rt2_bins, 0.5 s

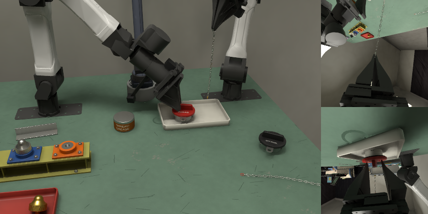R 163 86 46, 23 74 -63, -96 26 -4, 36. L 211 165 297, 46 -64 -61, 79 61 -3, 2. Camera 969 -110 541, -84 15 -52, 17 98 1

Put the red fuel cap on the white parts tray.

0 125 114 138 117 130 127 134 102 142 110 125 128 117 255
